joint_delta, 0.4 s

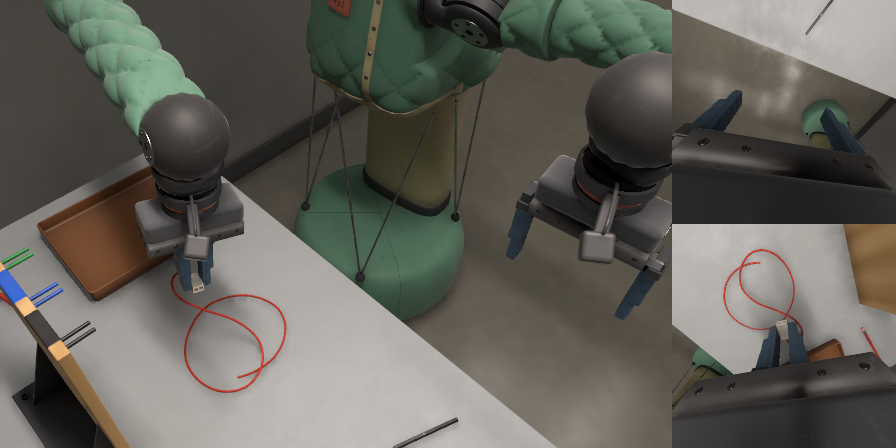R joints 105 -1 -93 71 -84 90 5, 821 268 116, 14 -3 -99, 91 -39 14, 13. L joints 149 79 -128 102 104 -108 21, 618 638 221, 0 0 -100, 0 -100 0, 110. Torso joints 460. Camera 1063 689 715, -52 -42 -74, -63 77 0

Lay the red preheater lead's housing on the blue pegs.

R530516483542433439872487
